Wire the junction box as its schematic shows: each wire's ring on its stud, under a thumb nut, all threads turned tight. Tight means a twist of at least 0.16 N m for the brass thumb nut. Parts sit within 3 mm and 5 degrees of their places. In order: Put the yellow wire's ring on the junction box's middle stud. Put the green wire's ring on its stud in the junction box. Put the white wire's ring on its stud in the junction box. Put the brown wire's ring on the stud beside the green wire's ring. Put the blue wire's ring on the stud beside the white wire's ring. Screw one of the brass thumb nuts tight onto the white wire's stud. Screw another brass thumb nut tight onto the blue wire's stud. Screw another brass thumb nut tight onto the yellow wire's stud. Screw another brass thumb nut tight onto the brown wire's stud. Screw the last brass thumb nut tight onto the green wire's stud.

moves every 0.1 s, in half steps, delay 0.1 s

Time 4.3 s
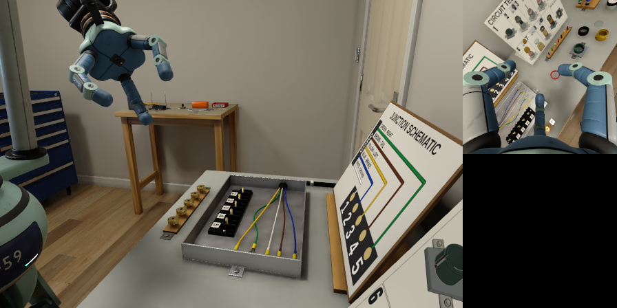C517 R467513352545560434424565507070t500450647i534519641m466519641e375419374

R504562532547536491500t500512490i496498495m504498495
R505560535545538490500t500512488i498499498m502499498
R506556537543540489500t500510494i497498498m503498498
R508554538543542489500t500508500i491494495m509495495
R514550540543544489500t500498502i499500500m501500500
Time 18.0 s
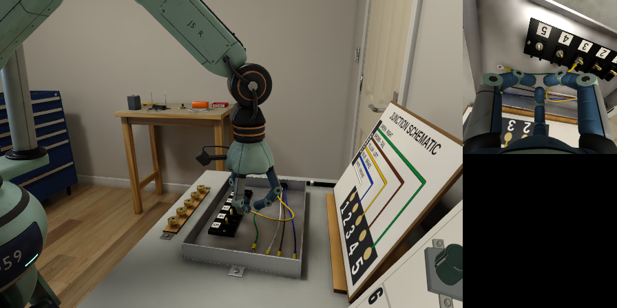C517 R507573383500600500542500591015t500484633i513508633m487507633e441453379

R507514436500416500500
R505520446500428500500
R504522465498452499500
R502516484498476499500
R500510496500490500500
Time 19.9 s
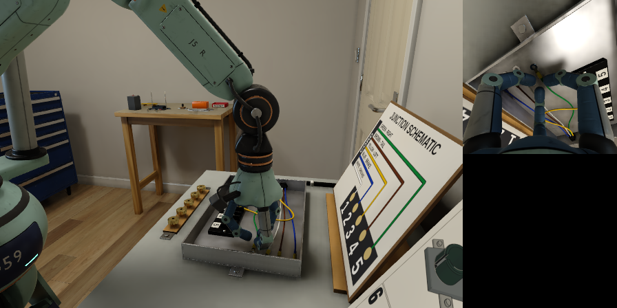C517 R509582369500600500477500597015t500484633i513508633m487507633e445459372

R500516500
R500510500
R500506500
R500504500
Rt500505500i496498500m504498500
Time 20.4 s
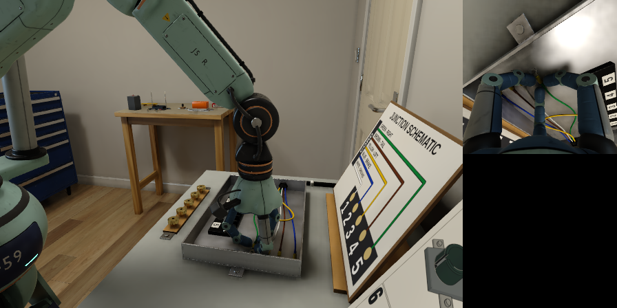C517 R509585369500600500477500597014t500484632i513507632m487507632e447461372

hold
Rt500505500i496498500m504498500
Rt500499500i501500500
Rt500501499i497498498m502499498
Rt500503498i495497497m505498497
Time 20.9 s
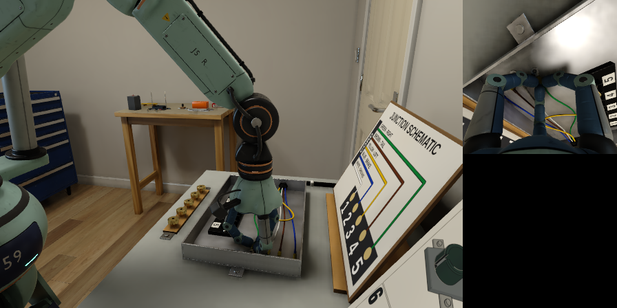C517 R509585369500600500477500597008t500488632i511506632m490505633e447461372

hold
hold
hold
R500500500
R500496500
R500490500
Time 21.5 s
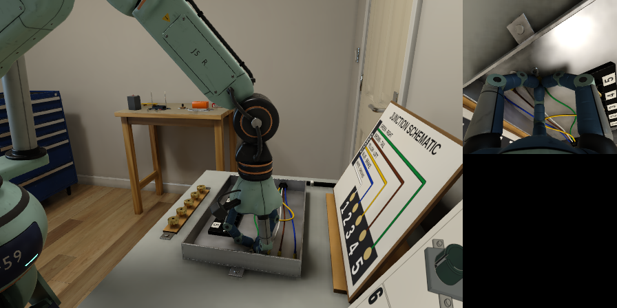C517 R509585369500600500477500597005t500489632i510506632m492504631e447461372

R500482500
R500476500
R499472502500502500500
R498472504500508500500
R496472505500518500500
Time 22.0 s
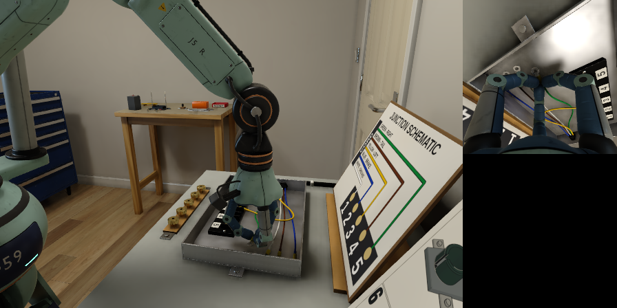C517 R509580369500600500478500598005t500490632i510506632m492503631e445458372

R494476509500536500500
R490482513500552500500
R488488519500570500500
R487490523500586500500
R483496526502594501500
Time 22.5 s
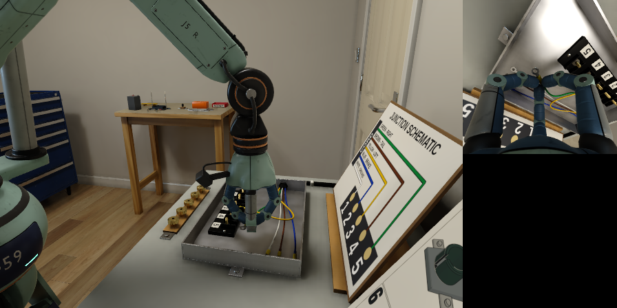C517 R507574372501600500517500599005t500490632i510506632m492503632e441454373

R485500526502596501500
R486500524502590501500
R487500523502582501500
R488500519500564500500
R489502517500546500500
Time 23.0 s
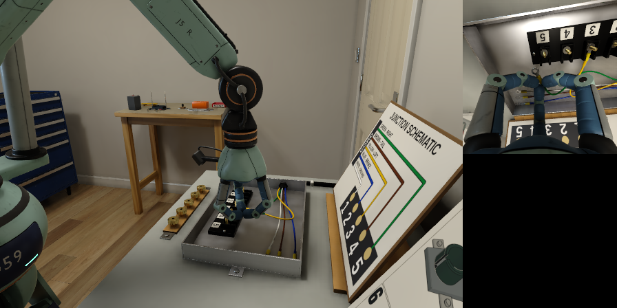C517 R503573379500600500585500553005t500490632i510506632m492503632e439451376

R493504512500526500500
R494506509
R494506504502502501500
hold
R498500499500500500500
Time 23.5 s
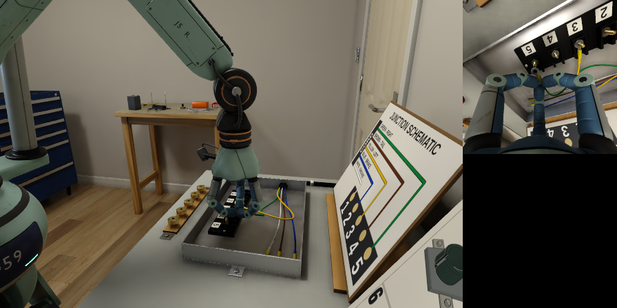C517 R501575382500600500594500533005t500490632i510506632m492503632e439450378

R500500500
hold
hold
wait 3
R500502500
R501504498
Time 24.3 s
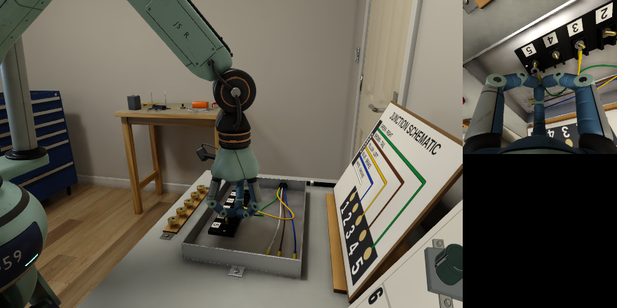C517 R500575382500600500594500533005t500490632i510506632m492503632e439450378

R501506498
R500508500
R500510500
R500510500
R500510500
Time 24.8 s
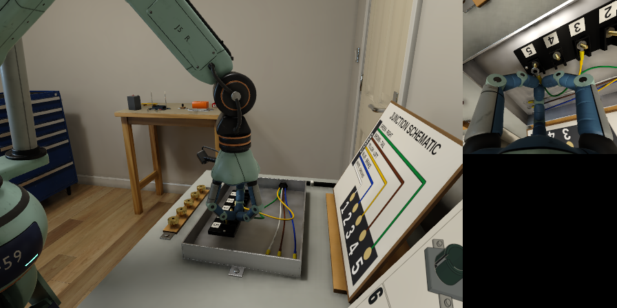C517 R500576382500600500594500533005t500490632i510506632m492503632e440451378

R500510500
R500510500
R500508500
hold
R500504500500498500500
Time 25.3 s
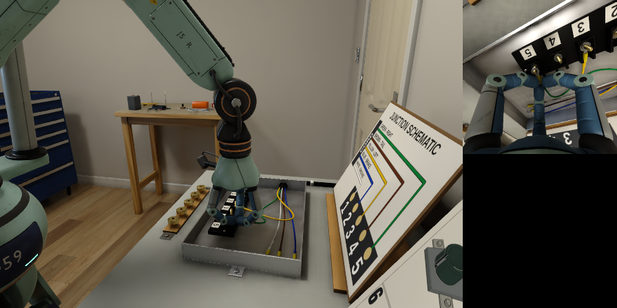C517 R500579382500600500594500533005t500490632i510506632m492503632e441453378

hold
R500502500
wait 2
Rm502500499
Rt500499500i499499499m500502500
Rt500497501i502500500m497504501
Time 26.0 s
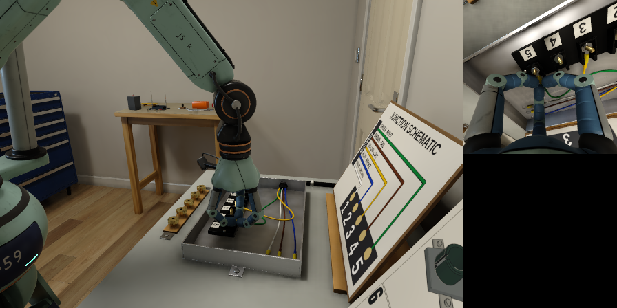C517 R500580382500600500594500534005t500490632i510506632m492503632e441453378

Rt500496501i503501501m496504501
Rt500496501m496504501
hold
Rt500498500i501500500m499501500
Rt500498500
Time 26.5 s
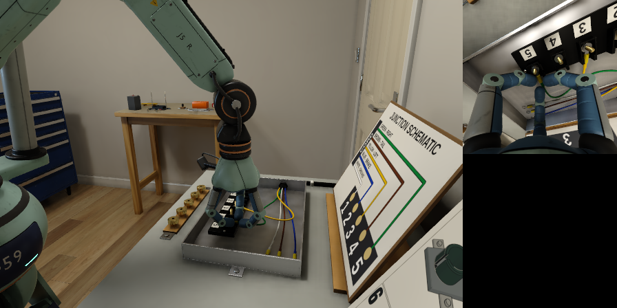C517 R500580382500600500594500534013t500485633i512507633m487508633e441453378

hold
Rt500501500
hold
hold
R500494500t500499500i501501500
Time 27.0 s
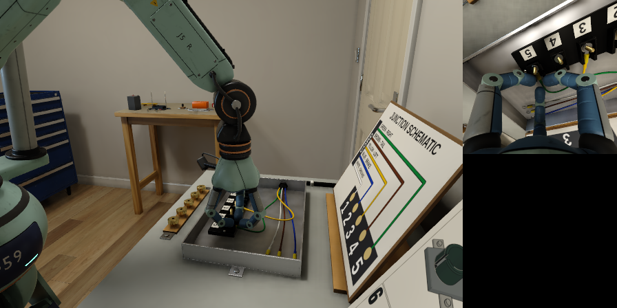C517 R500580382500600500594500534014t500485632i513507633m487508633e441453378

R500486500500498500500t500499500
R503476497500488500500
R508468490500476500500
R514474482500456500500
R519484473500436500500
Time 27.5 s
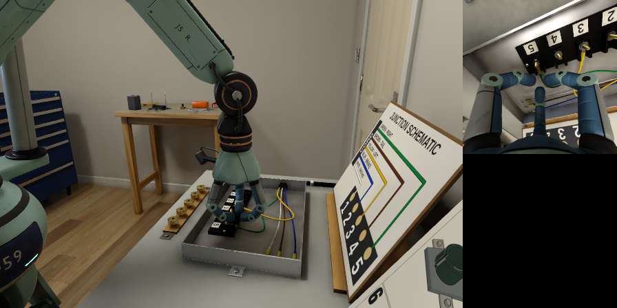C517 R501575381500600500591500542015t500484633i514508633m487508633e439451377

R527492466498414499500
R531498461498400499500
R534500460498392499500
R532502459498394499500
R528508464498404499500
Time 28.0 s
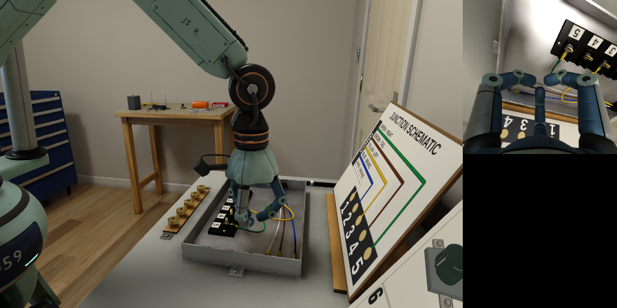C517 R509573372500600500533500595015t500484633i514508633m487508633e442454373

R524514469500420500500
R518520477500442500500
R512522486498462499500
R507516494498480499500
R503508499
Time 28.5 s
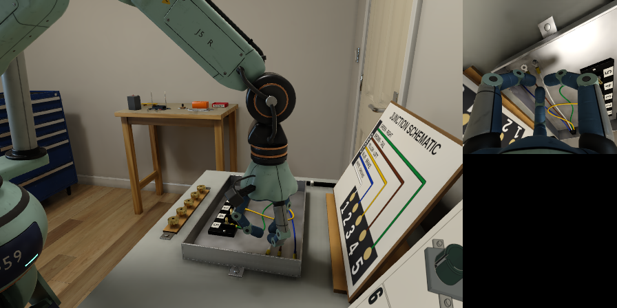C517 R514577364500600500468500595015t500484633i514508633m487508633e446460369

R500504500
hold
R500502500
hold
hold
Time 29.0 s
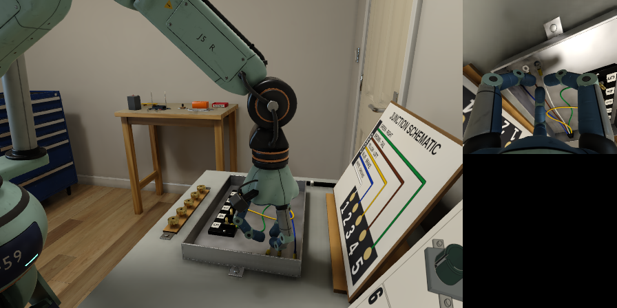C517 R515578364500600500465500594015t500484633i514508633m487508633e446461369

hold
hold
R499500502500504500500
R499500502500510500500
R501502503500516500500
R503506503500520500500
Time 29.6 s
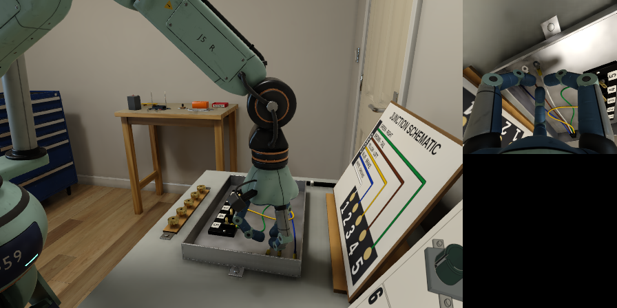C517 R515578364500600500470500595015t500484633i514508633m487508633e446461369

R503510503500518500500
R502514501500512500500
R500518500500506500500
R500520500
R500518500
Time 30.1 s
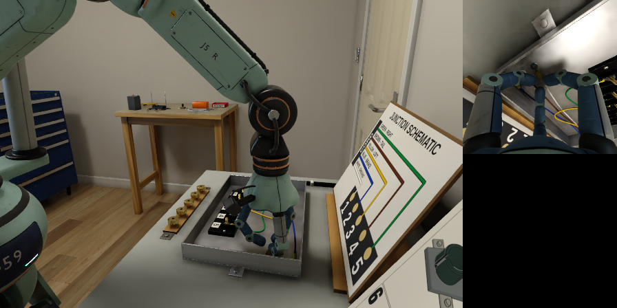C517 R515582365500600500481500598015t500484633i514508633m487508633e448463370

R500516500
R500512500
hold
R499506497
hold
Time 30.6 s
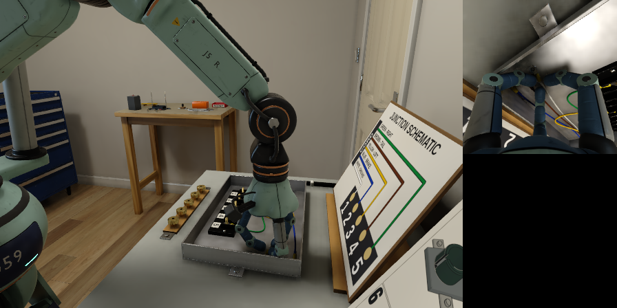C517 R515584365500600499481501598014t500485632i514508633m487508633e449465370

Rt500499501
Rt500504501i496498500m504497500
hold
Rt500505500i496497500m504497500
Rt500505500i496497500m504498500
Rt500499500i501500500m505498500
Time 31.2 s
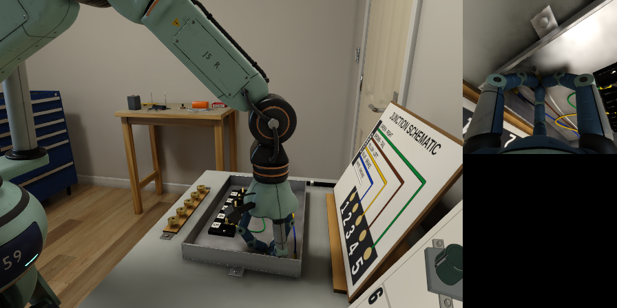C517 R515585365500600499481501598007t500489633i510506633m490505633e449465370

Rt500502498i497498498m503499498
Rt500504497i494496496m505497496
hold
hold
hold
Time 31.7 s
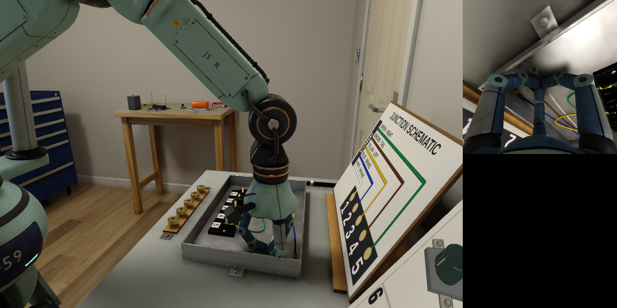C517 R515585365500600500481501598003t500491632i510506632m493503632e449465370

R500500500
R500496500
R501490498
R500482500t500504498i493496496m505499497
R500476500t500505497i493495495m505498496
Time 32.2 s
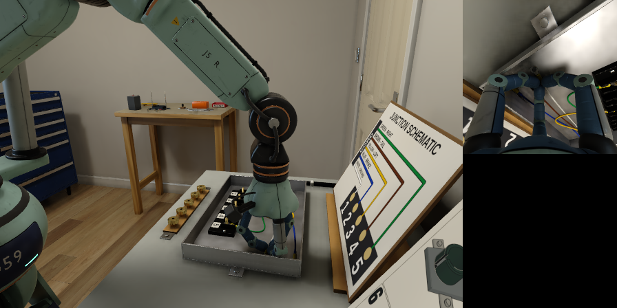C517 R515584365500600500481500598003t500491632i510506633m493503632e449465370

R499474502500502500500i492495495m506498496
R499474508502508501500m507497495
R499472519502518501500
R499476539500536500500
R499480560500554500500
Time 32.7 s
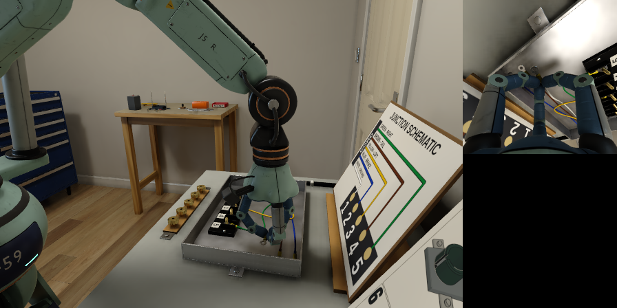C517 R515577367500600500488500599002t500491632i510507633m493502632e446461371

R499486582500572500500
R500492595502586501500
R500498601502594501500
R500500606502598501500
R500500606502590501500
